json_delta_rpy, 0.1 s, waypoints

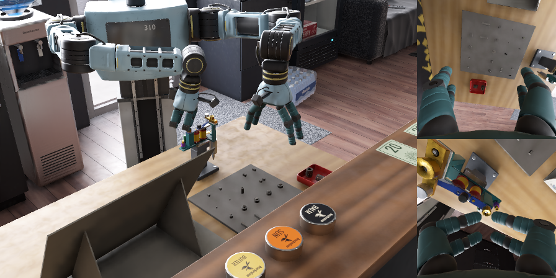R 355 101 975, -7 -19 -98, 94 -34 0, 13, tips 19 -14 109, 19 15 109, -19 14 109, -19 -15 109. L 560 318 1059, 0 0 -100, -72 -69 0, 112, tips 18 66 131, 19 -66 131, -19 -66 131, -19 66 131. Base. Camera 1593 21 1639, -86 11 -49, 14 99 -3

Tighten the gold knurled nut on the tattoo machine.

{"right": {"position": {"x": 9.4, "y": -1.0, "z": 0.4}, "rotation": {"roll": -0.1, "pitch": 0.1, "yaw": 25.5}, "grip": 0.11, "thumb": {"thumb_x": 0.0, "thumb_y": 0.1, "thumb_z": 0.1}, "index": {"index_x": 0.0, "index_y": -0.1, "index_z": 0.1}, "middle": {"middle_x": 0.0, "middle_y": -0.5, "middle_z": -0.9}, "ring": {"ring_x": 0.0, "ring_y": 0.8, "ring_z": -0.8}}, "left": {"position": {"x": 0.0, "y": -0.1, "z": 0.0}, "rotation": {"roll": -0.3, "pitch": -0.3, "yaw": -0.6}, "thumb": {"thumb_x": 0.1, "thumb_y": 0.0, "thumb_z": 0.2}, "index": {"index_x": 0.0, "index_y": 0.1, "index_z": 0.1}, "middle": {"middle_x": 0.0, "middle_y": 0.1, "middle_z": 0.0}, "ring": {"ring_x": 0.0, "ring_y": -0.7, "ring_z": 0.3}}}
